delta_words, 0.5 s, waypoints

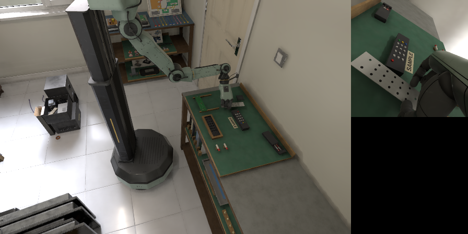R 367 1039 1031, 5 100 -3, 4 -4 -100, 19, tips 23 30 129, 23 82 131, 8 53 78, -13 50 70. Camera 1087, 0 75 66, 100 0 0

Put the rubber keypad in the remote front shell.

R left 32 up 44 near 60 tipnear 10 ccw 28 tipright 18 close 4t499501499i501496499m500500501r500500501
